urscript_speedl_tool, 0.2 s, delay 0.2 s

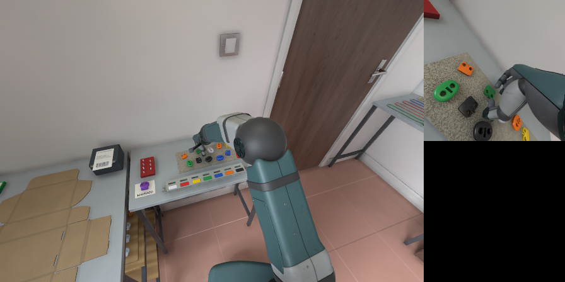R -60 664 614, 6 100 2, -44 1 90, 19, tips 16 23 106, 17 71 108, 6 43 74. Base. Head 7 44. Camera 683, 0 69 72, 100 0 0

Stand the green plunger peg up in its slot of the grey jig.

speedl(in_tool([-0.020, 0.023, 0.022, -0.01, 0.05, 0.04]), a=5)
rq_move(204)
set_thumb([0.000, 0.000, 0.000])
set_index([0.000, 0.000, 0.000])
set_middle([0.000, 0.000, 0.000])
set_base([0.000, 0.000, 0.00])
set_head([0.00, 0.00])
